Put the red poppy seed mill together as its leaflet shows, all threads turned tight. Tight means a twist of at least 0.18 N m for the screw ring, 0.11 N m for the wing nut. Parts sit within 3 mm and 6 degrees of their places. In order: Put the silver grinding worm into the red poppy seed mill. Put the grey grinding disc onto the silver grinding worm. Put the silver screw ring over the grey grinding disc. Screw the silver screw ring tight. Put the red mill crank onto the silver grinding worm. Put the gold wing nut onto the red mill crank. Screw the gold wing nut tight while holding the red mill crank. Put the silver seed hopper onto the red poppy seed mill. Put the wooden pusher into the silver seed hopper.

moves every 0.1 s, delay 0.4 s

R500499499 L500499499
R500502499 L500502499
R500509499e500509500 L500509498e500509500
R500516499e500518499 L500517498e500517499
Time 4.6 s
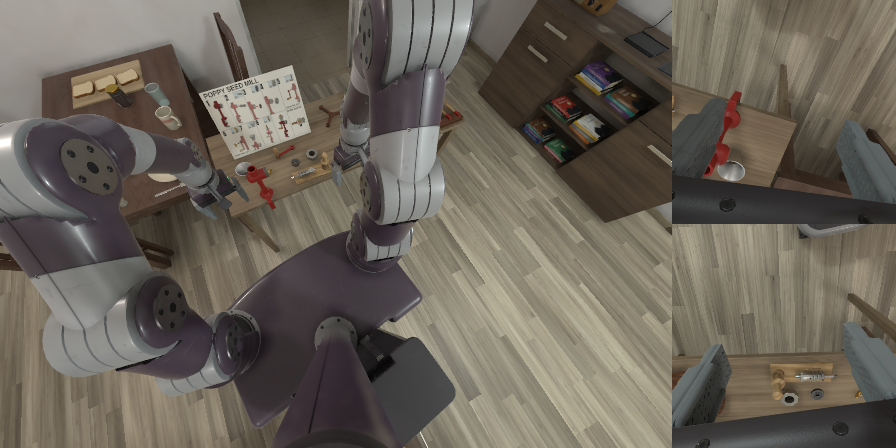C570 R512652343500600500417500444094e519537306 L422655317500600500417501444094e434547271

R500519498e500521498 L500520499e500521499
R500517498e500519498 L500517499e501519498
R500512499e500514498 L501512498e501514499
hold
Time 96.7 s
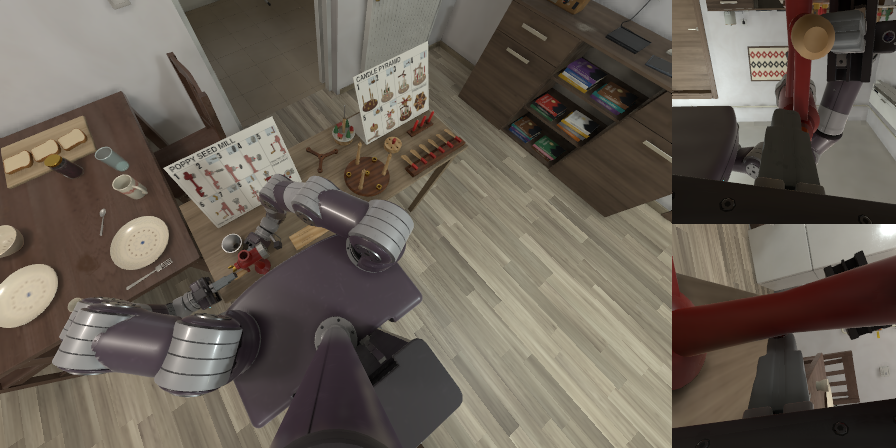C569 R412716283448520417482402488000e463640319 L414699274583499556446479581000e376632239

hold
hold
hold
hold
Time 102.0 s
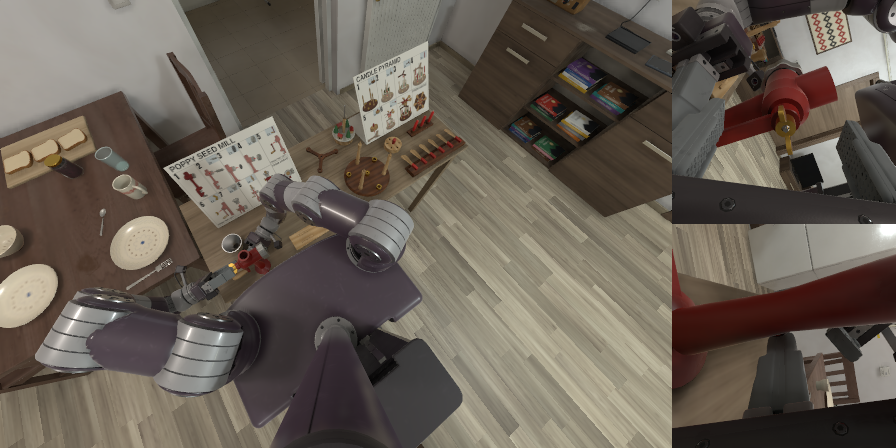C569 R412716283448520417482402488000e463640319 L415694279583500556530415456094e379627243

R515492529 L473500485498494499500
R515493528 L481501496495486499500
R513494523 L491502507493479499500
R508496514 L496502512491477498500
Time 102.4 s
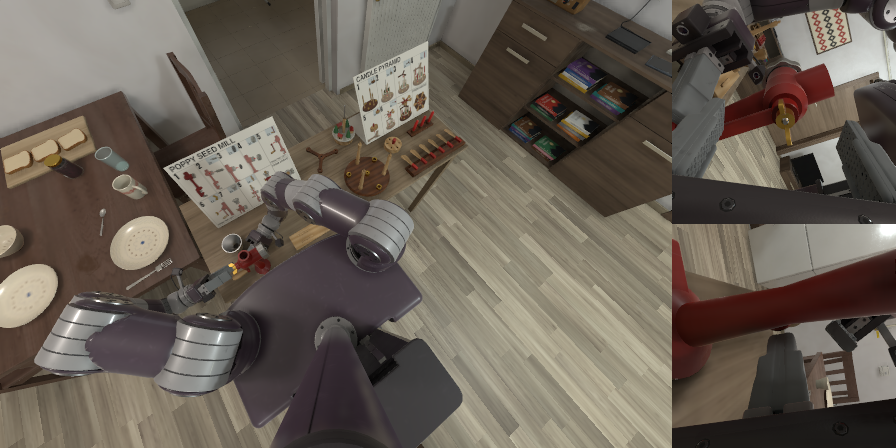C569 R413716285448520417482402488000e464640321 L413694277583500556530415456094e378627240

R504497507 L497502513489477497500
L496504514486478497500
L496505514484479497500
L497506514481481498500
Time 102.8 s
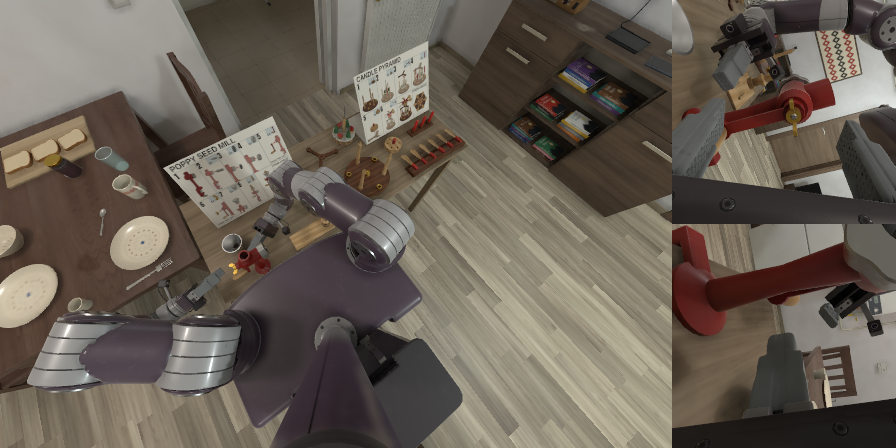C569 R419713297447520417482402488000e470638329 L403695275570503571536412469094e377626231

R502499500 L498507513479484499500
L499507512477487501500
L500508512476490502500
L500508511476494504500
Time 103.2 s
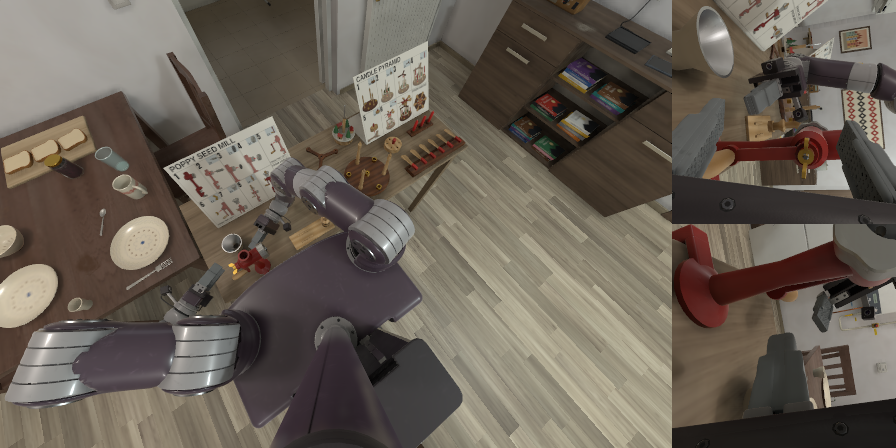C569 R420712299448520417482402488000e470637331 L401697281544517588537407499094e379619228

L499508510476496506500
L499507509477497507500
L500507509477497508500
L499507510477497509500
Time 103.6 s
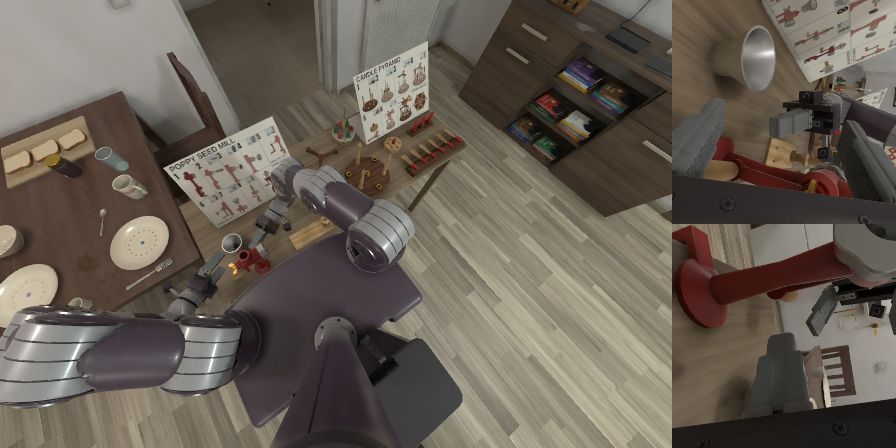C569 R420712299448520417482402488000e470637330 L399700286525546585534414537094e382605236

L499507511477496509500
L497506512478494509500
L497506513478492509500
L498506514478492508500
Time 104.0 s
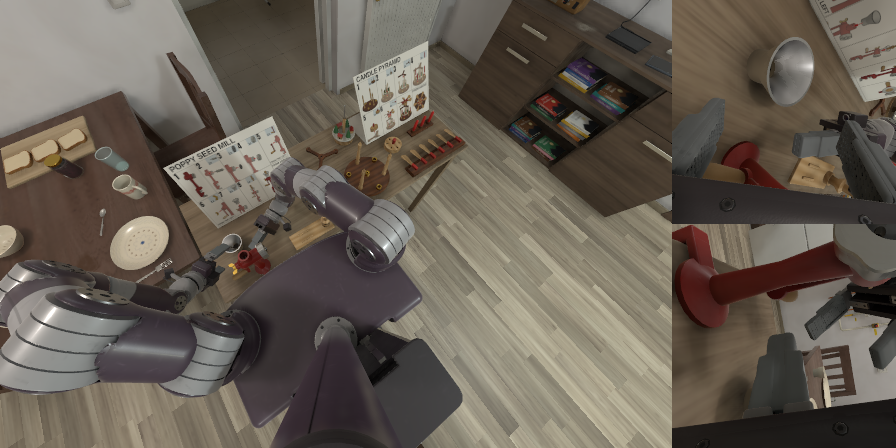C569 R420712299448520417482402488000e470637330 L399704290515575565538435566094e390592252

L499505515478495507500
L498504515477502506500
L498504514478505505500
Re499501500 L500504513486494499500e502507529
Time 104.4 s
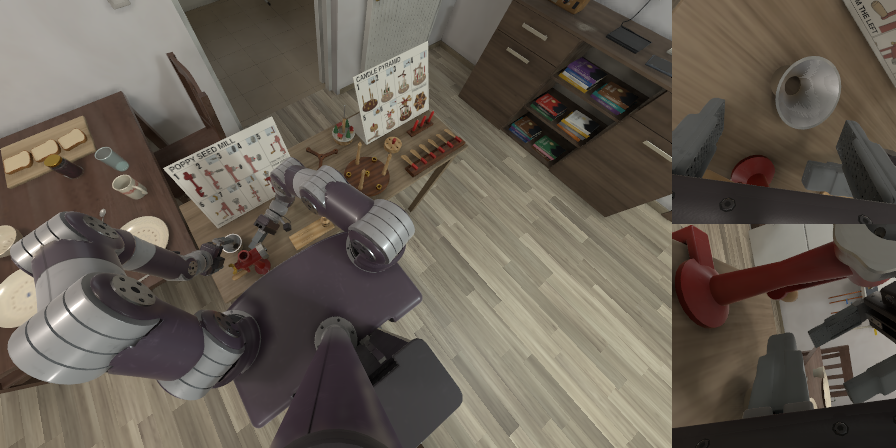C570 R420712299448520417482402488000e470637330 L397707296499593537538466586094e404585268

L502503513494481494500
L502502509499480493500
L501501504501485495500
L501500502501492497500
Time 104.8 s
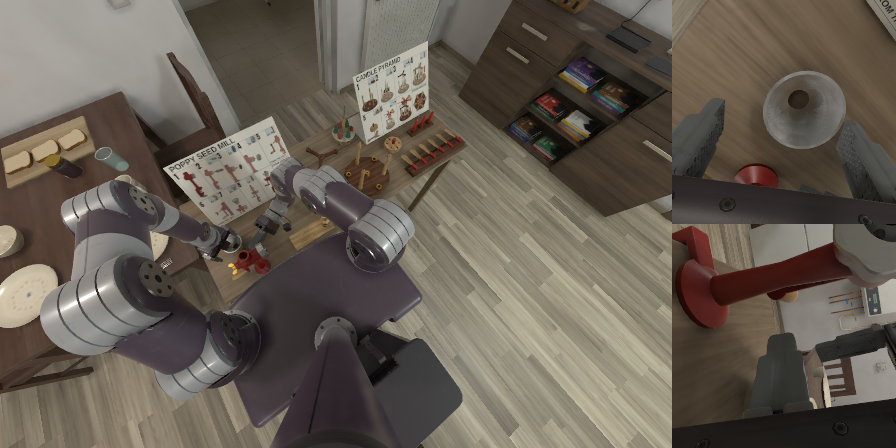C570 R420712299448520417482402488000e470637330 L397709302491599505539499592094e413586281

hold
hold
L500499500
hold
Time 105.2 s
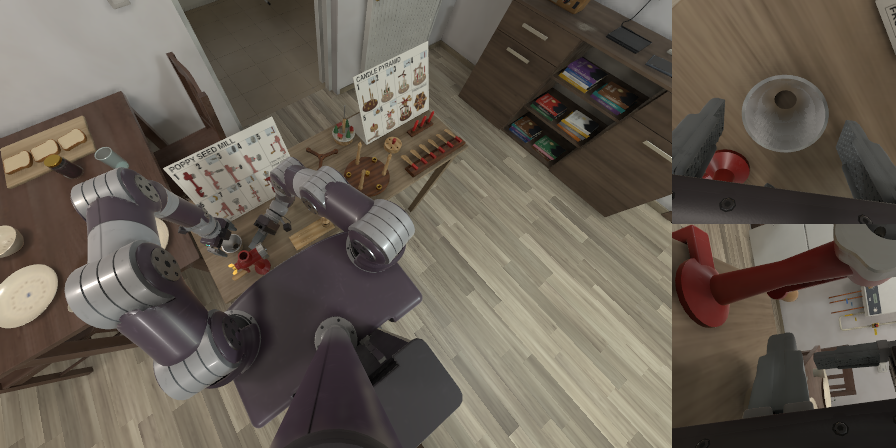C570 R420712299448520417482402488000e470637330 L398711306500600499514501599094e410588287

hold
L502507499501500501500
L504516498
L504521498501500501500
L502521499
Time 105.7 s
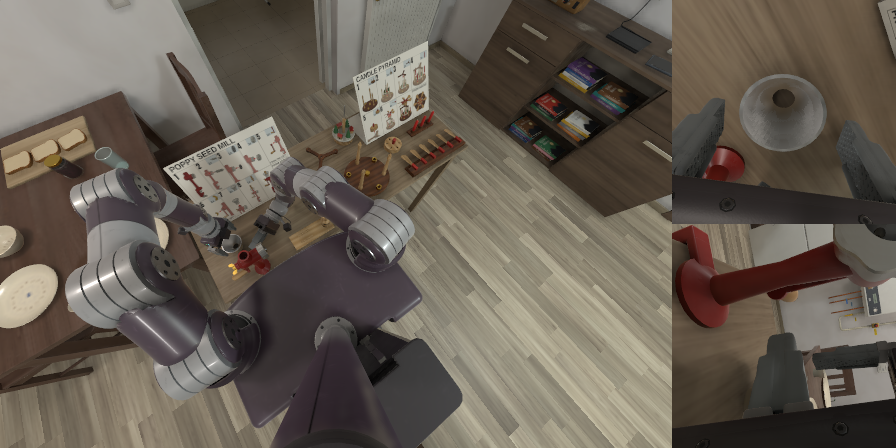C570 R420712299448520417482402488000e470637330 L398711307501600499512501599094e410588287

L501517500
L501511499
L501505499
hold
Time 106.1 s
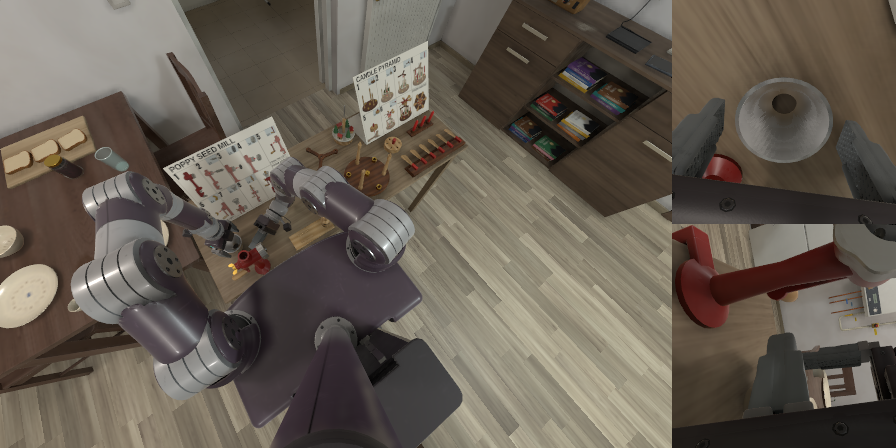C570 R420712299448520417482402488000e470637330 L399717307500600500512500599094e410593288

hold
L501499499500500500460
L501499499500500500460
L500499500500500500460
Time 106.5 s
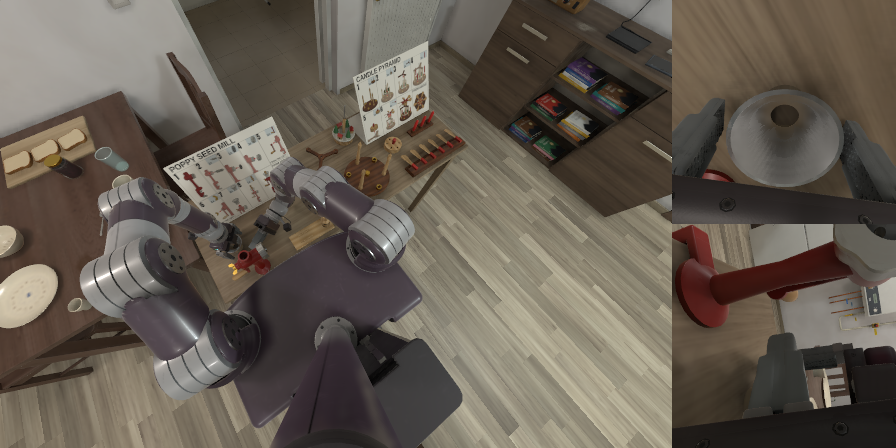C570 R420712299448520417482402488000e470637330 L399722306500600500512500599094e409599289

L500499500500500500490
L501499499500500500490
L501499499500500500490
hold
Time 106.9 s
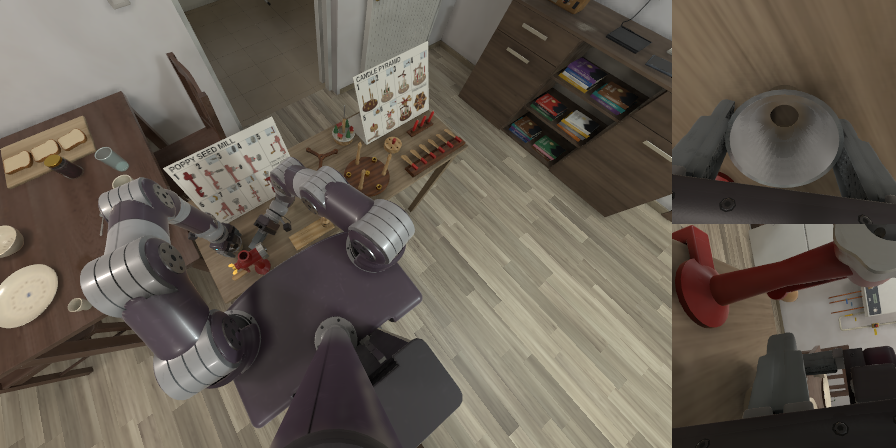C570 R420712299448520417482402488000e470637330 L399723306500600500512500599079e409599289

hold
hold
hold
L501488500
L501475499
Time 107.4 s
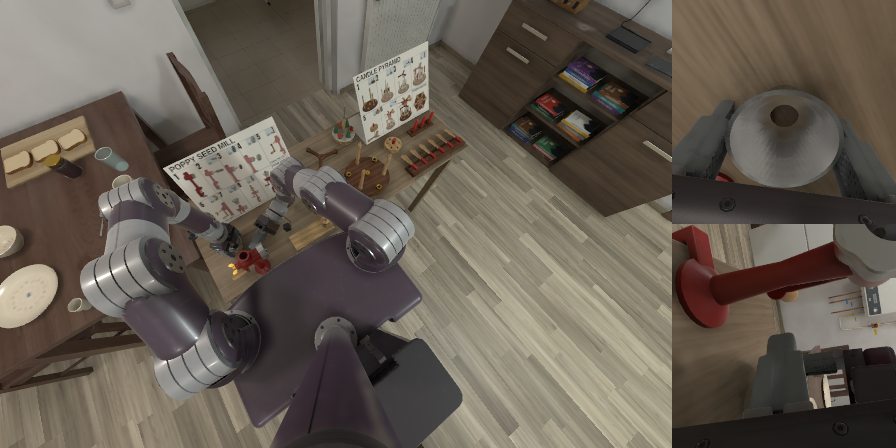C570 R420712299448520417482402488000e470637330 L399723307500600500512500599079e409599289

L503460497500499500500
L506449495500497500500
L512443492500494500500
L517443488499491500500
L520445485499488499500
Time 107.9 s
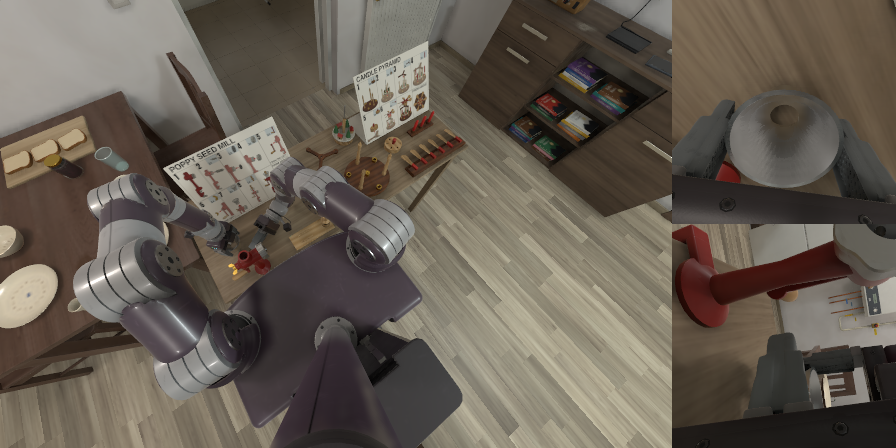C570 R420712299448520417482402488000e470637330 L399718306500600500512500599079e410594288

L523447483499487499500
L526448480499486499500
L528451478499484500500
L531457477499482500500
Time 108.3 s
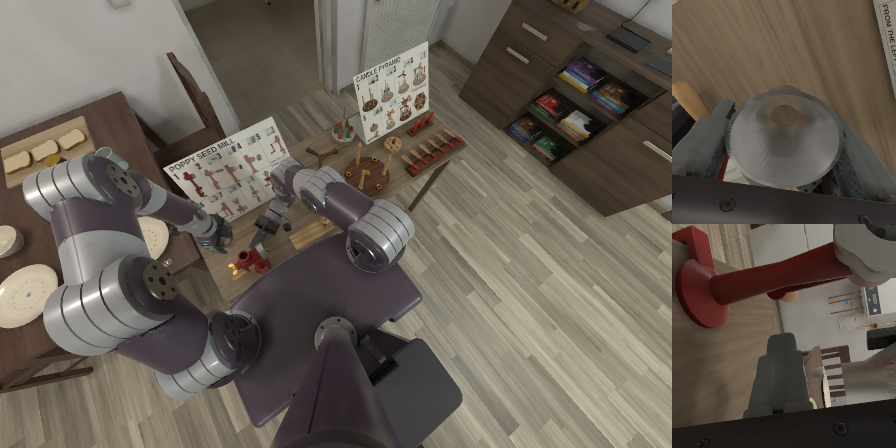C570 R420712299448520417482402488000e470637330 L403695303499600501504499600079e416572281

L532466476499482499500
L527486479499485499500
L520505485499489499500
R500500500 L511513493
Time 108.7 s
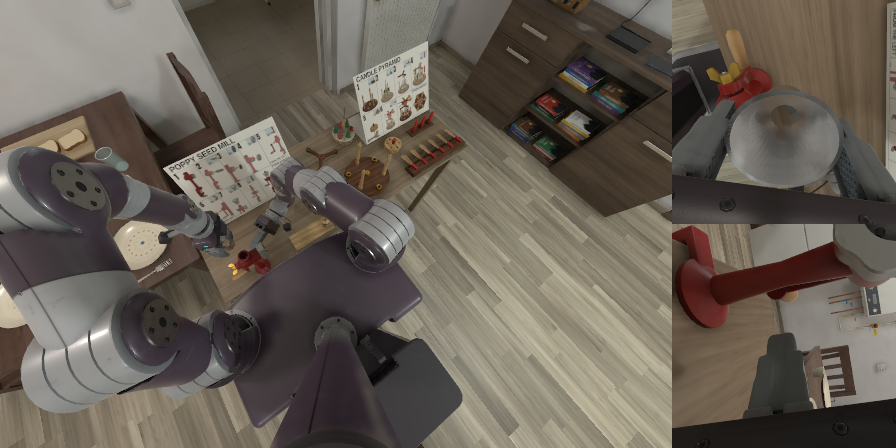C570 R420712299448520417482402488000e470637330 L414673295499600501482499598079e427552268

L504513498
L501508499
hold
hold
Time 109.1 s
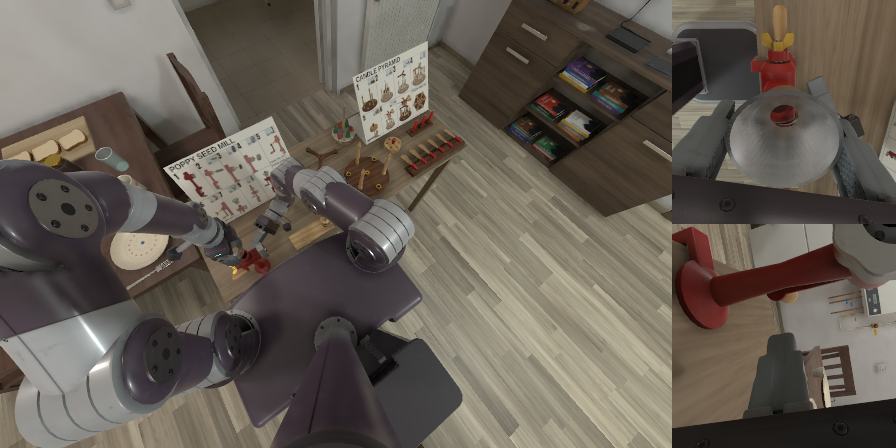C569 R420712299448520417482402488000e470637331 L425667287499600500460500592079e434545260

hold
hold
hold
L502500499
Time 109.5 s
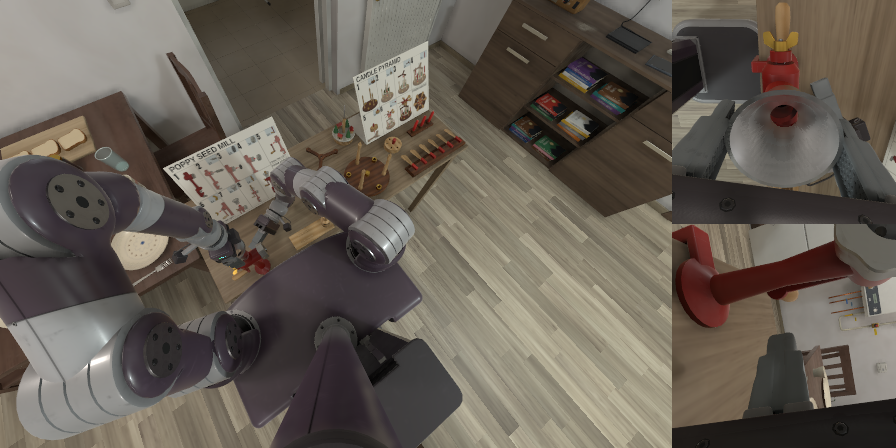C570 R420712299448520417482402488000e470637330 L426670286499600500460500591079e434548262

L503502499
L504503499
L504504499501499499500
L503504499
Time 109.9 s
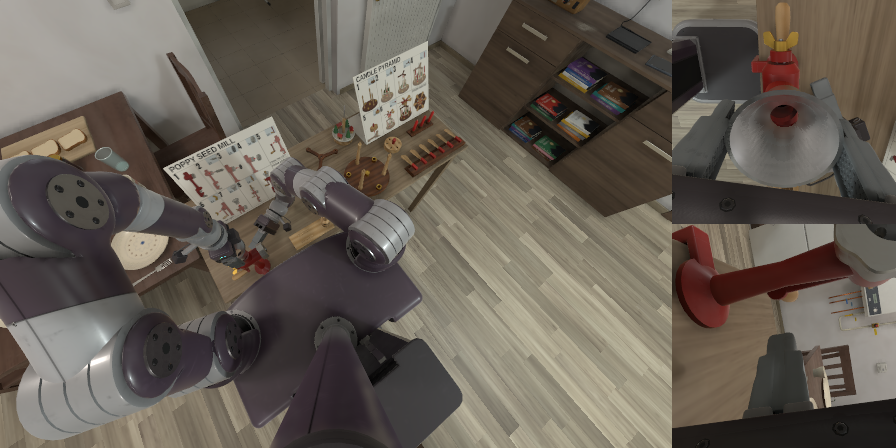C570 R420712299448520417482402488000e470637330 L426670286499600500460500591079e434548262

L502504499500500500500
L501505499
L501505499
L501504499
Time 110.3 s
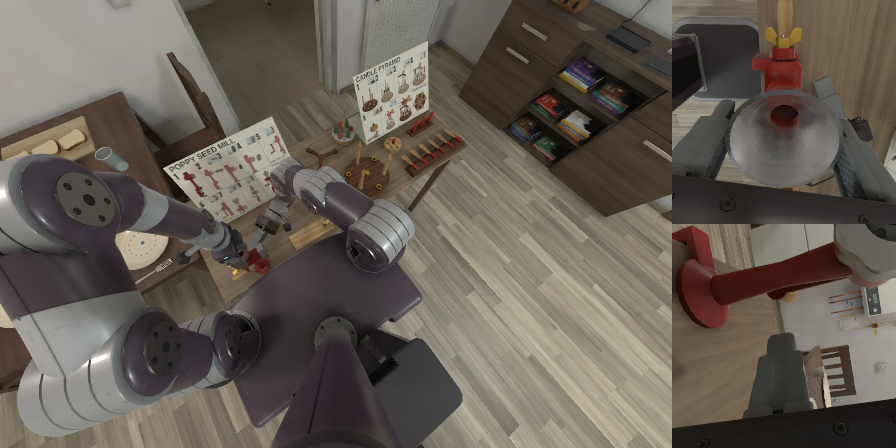C570 R420712299448520417482402488000e470637330 L427672286500600500459500591079e434549264

L501504499
L501505499
L501505499
L501504499
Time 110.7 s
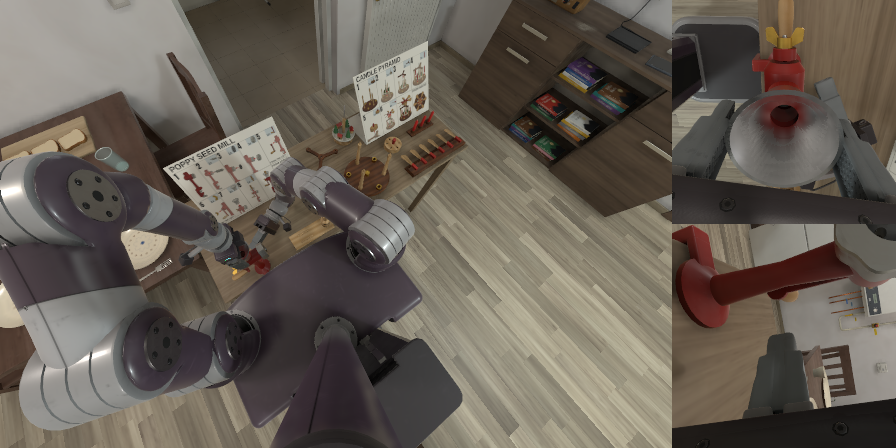C570 R420712299448520417482402488000e470637330 L427674286500600500459500591079e434550266

L501504500
L501505500
L501499499
hold
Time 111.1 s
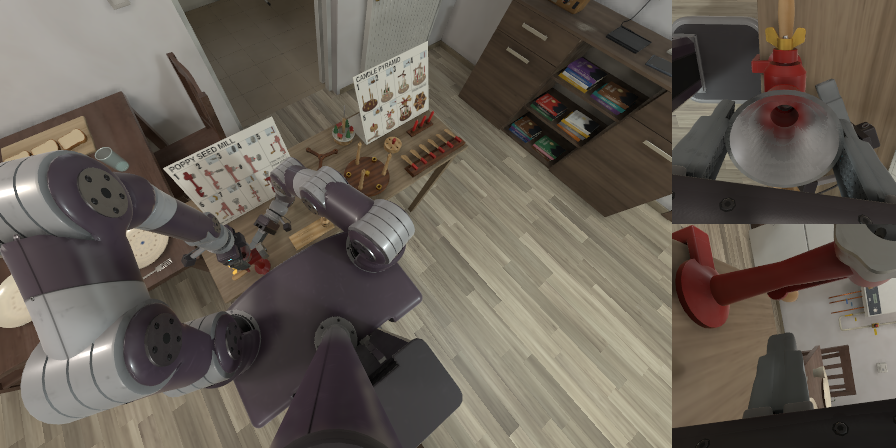C570 R420712299448520417482402488000e470637330 L427677286500600500459500591079e433552267

hold
L501499499
hold
hold
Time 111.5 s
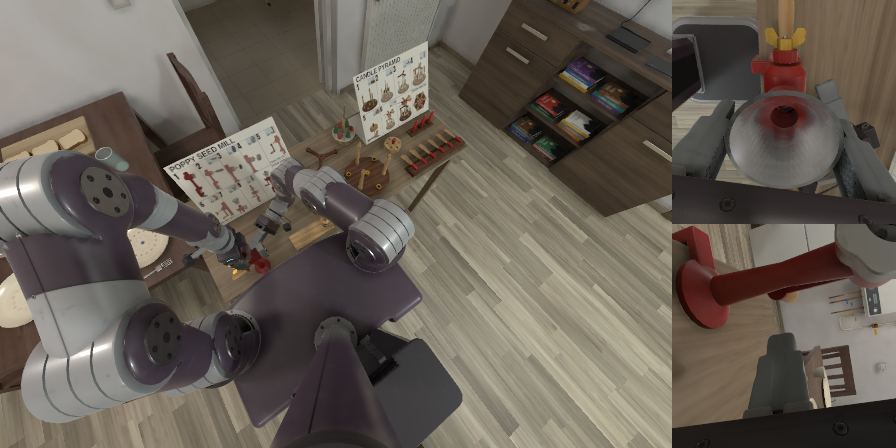C569 R420712299448520417482402488000e470638330 L427677286500600500459500591079e433553268

L501499500500500500515
hold
hold
hold
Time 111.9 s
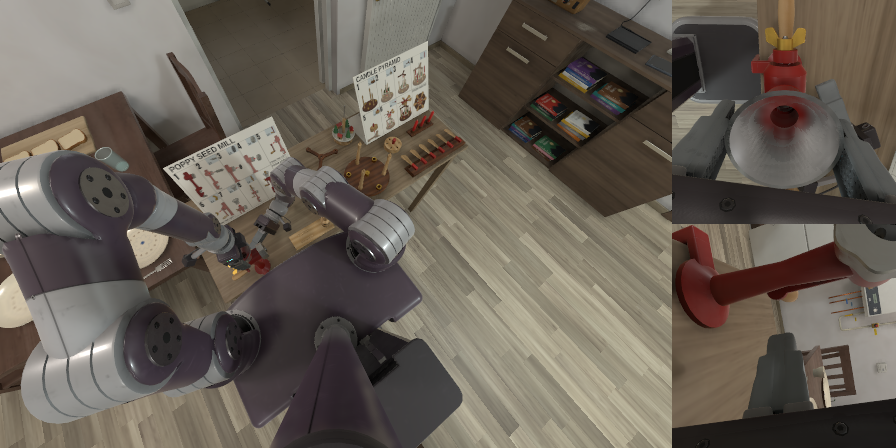C570 R420712299448520417482402488000e470637330 L427677286500600500459500591079e433553268

R502499500500502499500 L500496499
R505498502498507495500 L500488499
R509496505496512490540 L500479499
R514495508495518485540 L499469498
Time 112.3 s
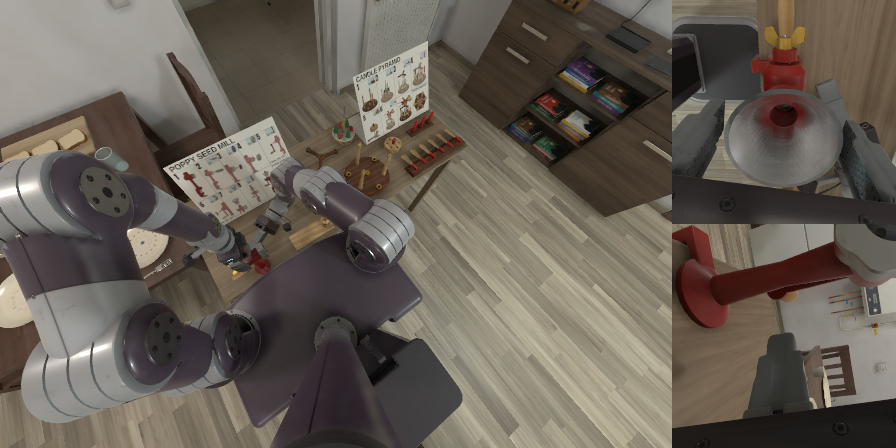C570 R420712299448520417482402488000e470637330 L427677286500600500459500591094e433553268

R517495511494522482540 L493467493
R519495512495523481519 L477479482
R521495512496522480500 L461492473
R522496512497521478500 L454498468
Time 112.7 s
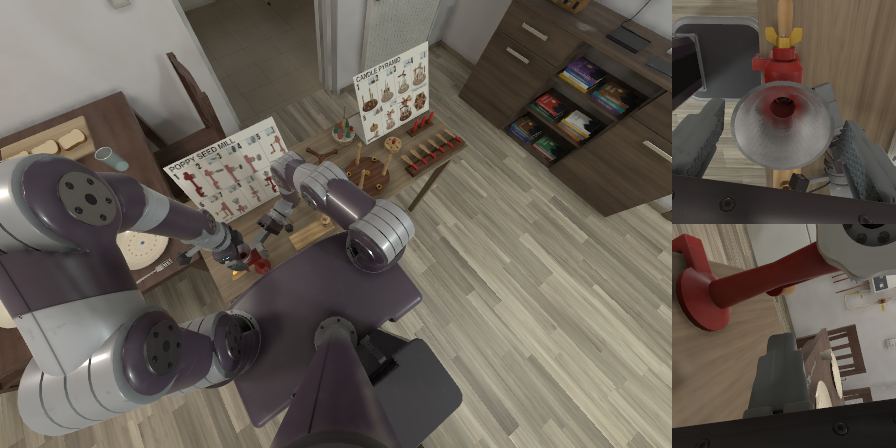C570 R422712300441522422473404493000e471634332 L427672286500600500459500591094e434549264

R523496513499520478500 L453499467
R525496513500519478500 L453500466
R527496513501519478500 L455500467
R528496514502518478500 L460500470
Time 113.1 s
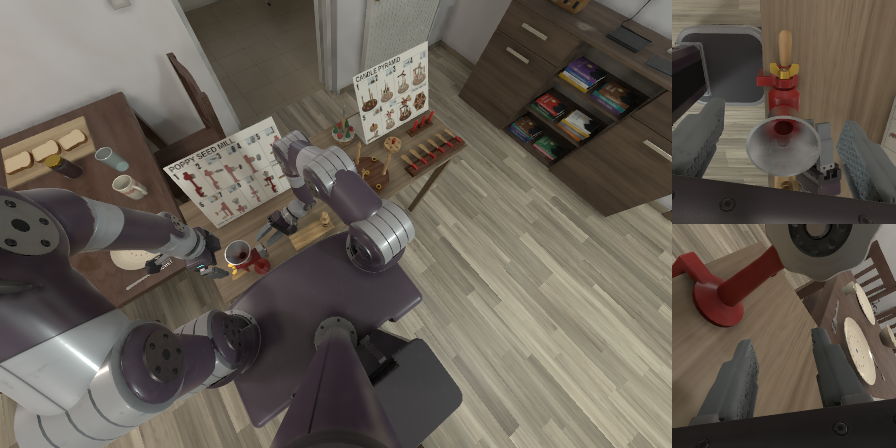C570 R431710306425539446446418516046e474621338 L415663278501600501459499591094e431543253

R529495515503517478500 L467500475
R531495515503516478500 L477500483
R532495515503517478500 L485499490499500501500
R534494515503518478500 L494499494
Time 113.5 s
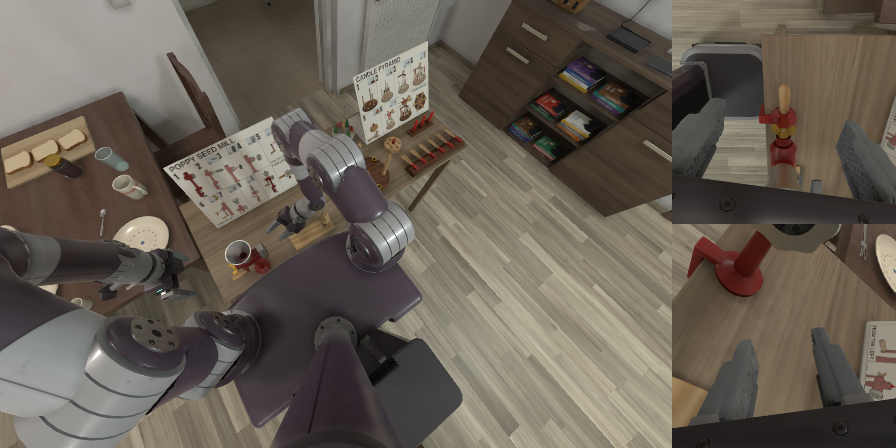C569 R442708313429563468429439535046e478606340 L395663265501600501459499591094e421543246

R535493516503518478500
R536492516502520479500 L501499499
R537492516501522479500
R538491517500524480500
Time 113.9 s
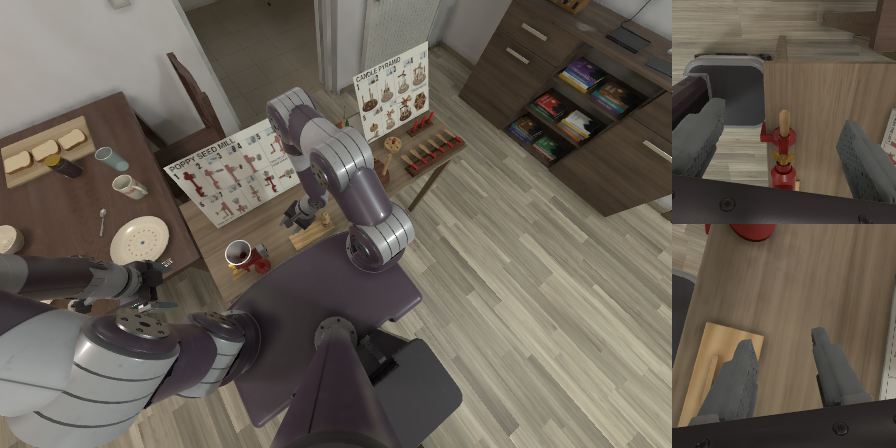C569 R456706319447584487425461553046e480592338 L386663259501600501459500591094e415544243

R538490517499527481500
R537490515498529483500
R532491512497528486500
R523494509498522490500
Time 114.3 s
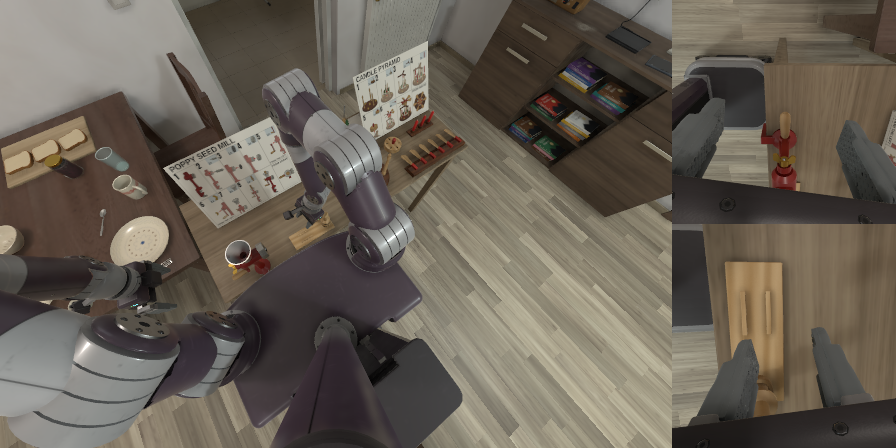C569 R472703326474596500436483575046e481580335 L386663258500600500459500591094e415544243

R513496506499514494500
R505498504
R501499502
hold
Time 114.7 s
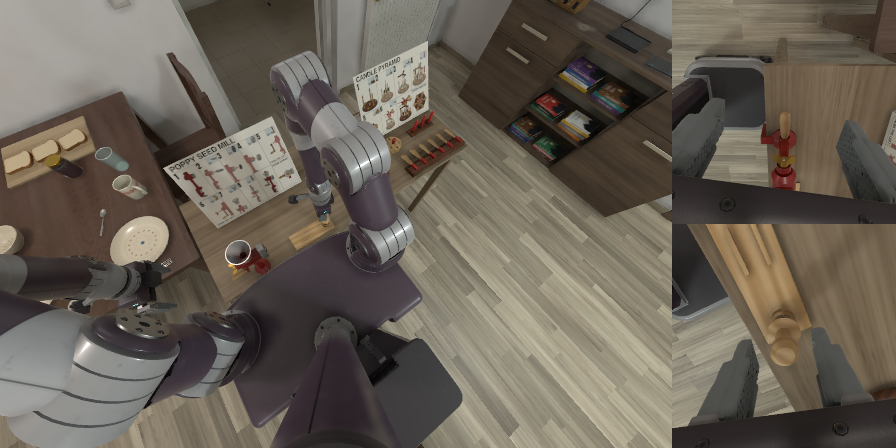C569 R487699331496600501469498595046e487573335 L386663258500600500459500591094e415544243

R501499500500500500500
hold
hold
R501508499
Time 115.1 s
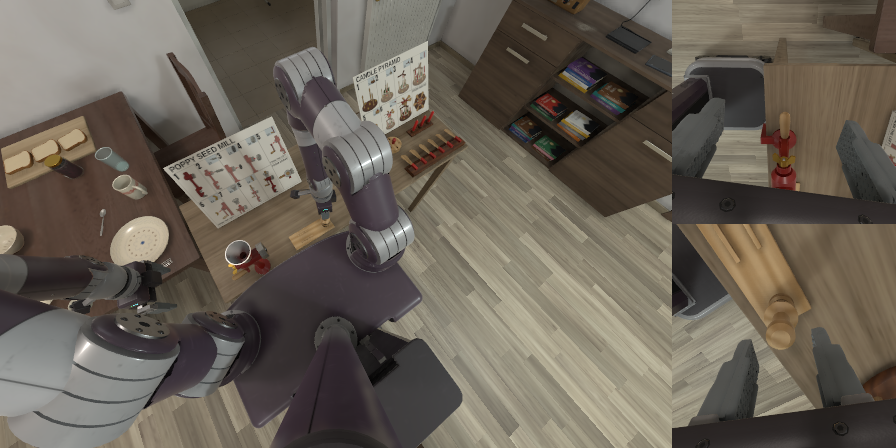C569 R490698332500600501477499597046e488572335 L386663258500600500459500591094e415544243

R502516498
R502520497
R501520499
R501516499
